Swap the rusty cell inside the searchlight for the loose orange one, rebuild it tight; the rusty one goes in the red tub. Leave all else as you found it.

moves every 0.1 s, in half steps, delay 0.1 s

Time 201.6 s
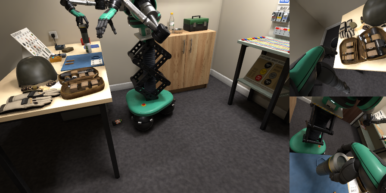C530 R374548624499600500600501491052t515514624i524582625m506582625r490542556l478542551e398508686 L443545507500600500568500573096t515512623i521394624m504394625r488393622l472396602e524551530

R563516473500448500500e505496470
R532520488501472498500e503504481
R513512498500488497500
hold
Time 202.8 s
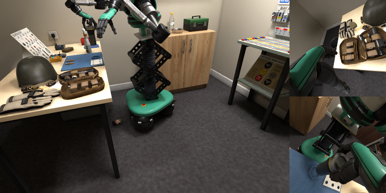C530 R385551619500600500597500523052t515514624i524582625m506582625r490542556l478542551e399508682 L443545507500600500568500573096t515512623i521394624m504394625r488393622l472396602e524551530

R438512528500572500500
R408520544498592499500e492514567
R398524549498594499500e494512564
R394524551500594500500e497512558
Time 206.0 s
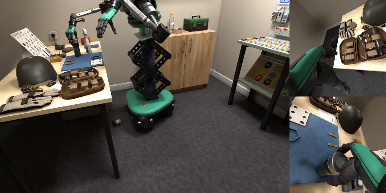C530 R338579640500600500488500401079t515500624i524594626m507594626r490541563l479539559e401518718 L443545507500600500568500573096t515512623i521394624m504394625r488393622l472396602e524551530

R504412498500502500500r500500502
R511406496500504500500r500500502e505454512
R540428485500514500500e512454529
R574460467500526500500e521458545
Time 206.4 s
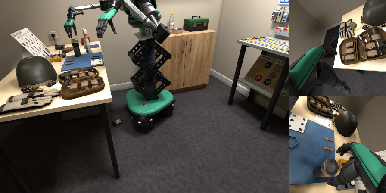C530 R341562639499600500484500401080t515499624i524594626m507594626r490541566l479540559e402510721 L443545507500600500568500573096t515512623i521394624m504394625r488393622l472396602e524551530

R602484457498532499500e523460544
R610486453498534499500
R611488456498536499500
R612494460500536497500
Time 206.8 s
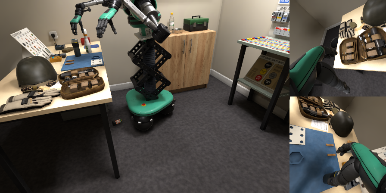C530 R362559630499600500461500408080t515499624i524594626m507594626r490541566l479540559e407501728 L444545507500600500568500573096t515512623i521394624m504394625r488393622l472396602e524551530

R613496469500536497500
R615498479500536497500e510464498
R617500488500536500500e508466497
R617504497501536498500e503470487
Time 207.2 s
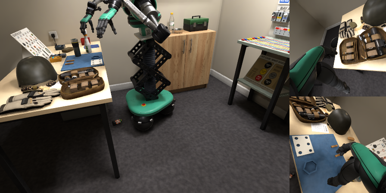C530 R385559626499600500440500420080t515499624i524594626m507594626r490541566l479540559e409494729 L443545507500600500569500573096t515512623i521394624m504394625r488393622l472396602e524552530

R616506504500536497500e500476479
R615508508500536497500
R615510511501536498500
R591506508501528498500
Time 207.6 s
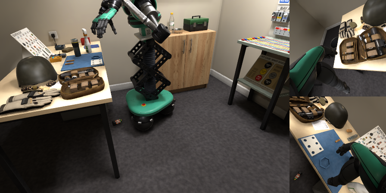C530 R408560627499600500422499438080t515499624i524594626m507594626r490541566l479540559e408490724 L443545508500600500568500573096t515512623i521394624m504394625r488393622l472396602e524551530

R547504504501516498500
R513502501
hold
hold
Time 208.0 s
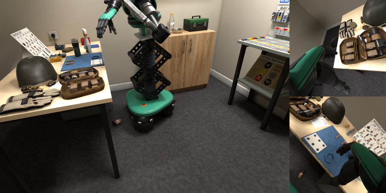C530 R414561627500600500418500443080t515499624i524594626m507594626r490541566l479540559e407488720 L443545507500600500568500573096t515512623i521394624m504394625r488393622l472396602e524551530

hold
B500501501
B498504506
B495509514
B491515523
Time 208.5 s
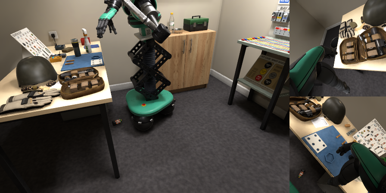C530 R414561626500600500418500442080t515499624i524594626m507594626r490541566l479540559e407488717 L445545506500600500568500574096t515512623i521394624m504394625r488393622l472396602e527551529

B488520531
B484525539
B482530547
B479535554
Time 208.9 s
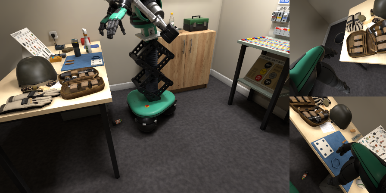C530 R424561611500600500424500435080t515499624i524594626m507594626r490541566l479540559e408488699 L466545495500600500561500580096t515512623i521394624m504394625r488393622l472396602e547551525

B477538559
B474540564
B473543567
B472545570
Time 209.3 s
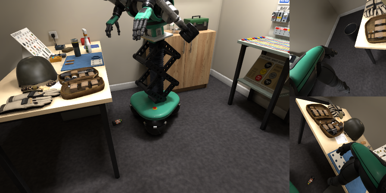C530 R444561587500600500436500423080t515499624i524594626m507594626r490541566l479540559e414488671 L505545480500600500546500589096t515512623i521394624m504394625r488393622l472396602e581551524

B471546572
B470545573
B471545571
B472544569
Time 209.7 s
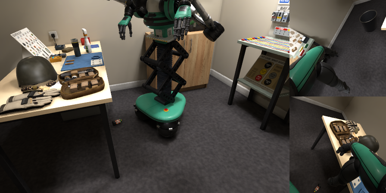C530 R473561564500600500453500412080t515499624i524594626m507594626r490541566l479540559e427488639 L554545470500600500528500596096t515512623i521394624m504394625r488393622l472396602e620552529

B473542566
B475539563
B478536557
B480533551
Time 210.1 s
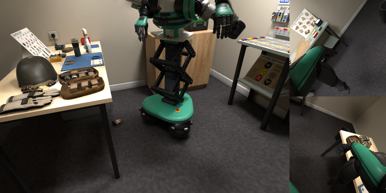C530 R504561548500600500469500405080t515499624i524594626m507594626r490541566l479540559e443488615 L600545471500600500510500600096t515512623i521394624m504394625r488393622l472396602e653552540

B483529544
B486524537
B489518529
B492513520
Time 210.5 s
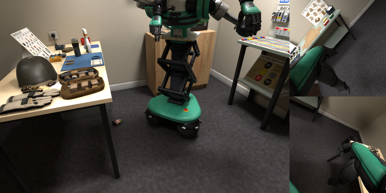C530 R524561541500600500481500402080t515499624i524594626m507594626r490541566l479540559e455488601 L629545476500600500498500600096t515512623i521394624m504394625r488393622l472396602e672552549

B496507511
hold
hold
hold
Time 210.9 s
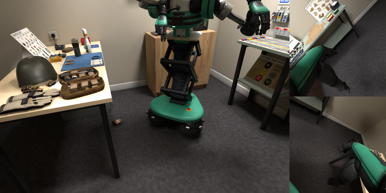C530 R529561540500600500484500401080t515499624i524594626m507594626r490541566l479540559e458488599 L636545478500600500495500600096t515512623i521394624m504394625r488393622l472396602e675552551

hold
hold
Rt501500500i500501500
Rt517507501i501509498m500504500r500499501
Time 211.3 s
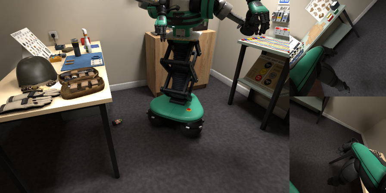C530 R529561540500600500484500401080t515499624i524594626m507594626r490541566l479540559e458488599 L636545478500600500495500600096t515512623i521394624m504394625r488393622l472396602e675551551

Rt545534495i502525491m499518499r500497515l500499506
Rt555561478i502536482m499537493r496523547l497507530
Rt535577460i502534478m498543484r493575547l487542544
Rt497571456i501520485m498532483r493604510l479575522
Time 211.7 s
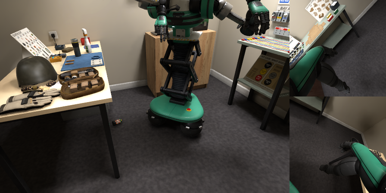C530 R529561540500600500484500401065t571545612i526626612m506625622r488550604l479542582e458488599 L636545477500600500495500600096t515512623i521394624m504394625r488393622l472396602e675551551

Ri500509492m499516488l485572493
Rt485518489i500505494m500508493r500522487l494530489
Rt493503500i501500500m500496503r500502497l499507494
Rt494494509i502492508m500455520r502471516l501493505
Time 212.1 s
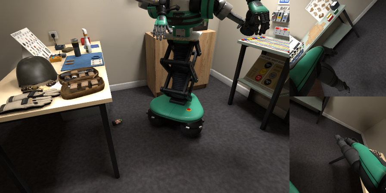C530 R529561540500600500484500401029t560601576i526641599m505649606r483638605l459615592e458488599 L636545477500600500495500600096t515512623i521394624m504394625r488393622l472396602e675551551

Rt489487515i502478518m500405502r505422508l508458512
Rt482481515i502474518m501405454r507404468l517426489
Rt479485509m502446442r505436442l516436459
Rt486491504i500490505m501488463r502481451l514472454
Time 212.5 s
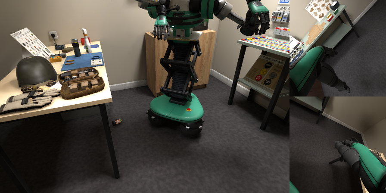C530 R529561540500600500484500401000t543585593i529617618m505542588r489543593l469549593e458488599 L636545477500600500495500600096t515512623i521394624m504394625r488393622l472396602e675551551

Rt494497499i499495502l504498476
Rt499497500m500500494r500501493l501501492
Rt500498501l500500497
R501500498t500498501l500500498
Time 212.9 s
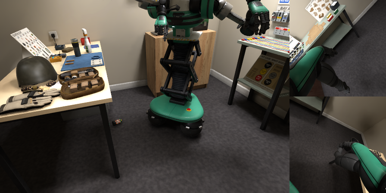C530 R529561540500600500484500401000t533579594i529610621m506540565r490537559l478538556e458488599 L636545477500600500495500600096t515512623i521394624m504394625r488393622l472396602e675551551

R503500497500498500500
R505502494500496497500e497512497
R509502489500496494500e494522495
R512504484500494494500e492530491
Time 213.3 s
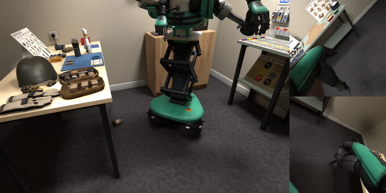C530 R530561539501600500485500401000t533578595i528610621m506540564r490537558l478538555e457491598 L636545477500600500495500600096t515512623i521394624m504394625r488393622l472396602e675552551

R514504481498492493500e494536489
R517508478497490492500e491540489
R515506474495490490500e495546490
R515510471496490489500e491556492
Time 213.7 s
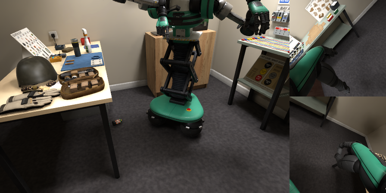C530 R533562535506600499491500400000t533578595i528610621m506540564r490537558l478538555e456498596 L636545477500600500495500600096t515512623i521394624m504394625r488393622l472396602e675552551

R513510467496490489500e490564494
R512516462496490489500e492570493
R509518460495492488500e494572498
R503522457495494488500e496576502
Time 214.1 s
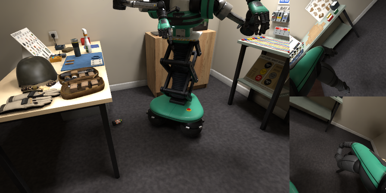C530 R536565527513599498498498400000t533578595i528610621m506540564r490537558l478538555e454511594 L636545477500600500495500600096t515512623i521394624m504394625r488393622l472396602e675551551

R496528459494496489500e495584509
R489534458494496489500e501588514
R480544459492498491500e503590521
R473554461494500492500e509590526
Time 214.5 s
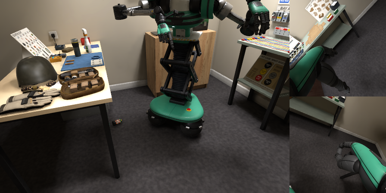C530 R535571519521598495501495400000t533578595i528610621m506540564r490537558l478538555e455528596 L636545477500600500495500600096t515512623i521394624m504394625r488393622l472396602e675551551

R462566467495502496500e511590533
R454576473497504497500e515588540
R446590482500506500500e517586547
R440600492502508501500e522582554
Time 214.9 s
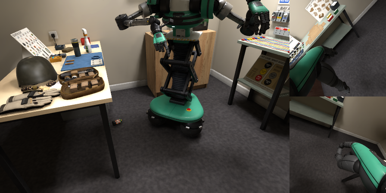C530 R528584512524597493499493400000t533578595i528610621m506540564r490537558l478538555e457546604 L636545477500600500495500600096t515512623i521394624m504394625r488393622l472396602e675552551

R435612504503510505500e525578559
R430622519506510508500e528572565
R430630534509508511500e531566567
R428636551512506513500e533558572
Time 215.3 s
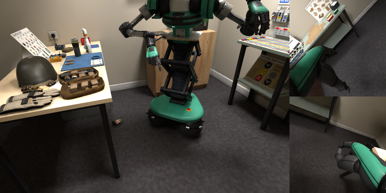C530 R514607514520598495494497400000t533578595i528610621m506540564r490537558l478538555e463560616 L636545477500600500495500600096t515512623i521394624m504394625r488393622l472396602e675552551

R426640568514504518500e535550576
R416648586516496527500e535542576
R402656605521486540500e536534574
R396658627527476548500e539528571
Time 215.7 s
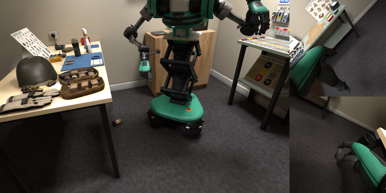C530 R498636529505600506494506400000t533578595i528610621m506540564r490537558l478538555e470569631 L636545477500600500495500600096t515512623i521394624m504394625r488393622l472396602e675552551

R399650645533470548500e537522570
R408636659535466545500e537516567
R420620667538464539500e534512564
R430600667539464534500e532506560
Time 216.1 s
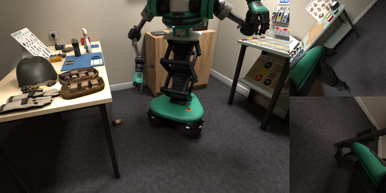C530 R477665560472592526510529405000t533578595i528610621m506540564r490537558l478538555e477572645 L636545477500600500495500600096t515512623i521394624m504394625r488393622l472396602e675551551

R441584667540464530500e529504555
R449566658538466526500e526498549
R458554647535470520500e524496542
R464540631532472515500e521494537
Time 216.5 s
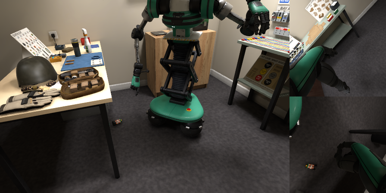C530 R465681593447576538523556421000t533578595i528610621m506540564r490537558l478538555e482572655 L636545477500600500495500600096t515512623i521394624m504394625r488393622l472396602e675551551

R473530615528476511500e518496531
R479520593525480508500e514496526
R486514573519484506500e511496521
R489508552514488505500e508498512
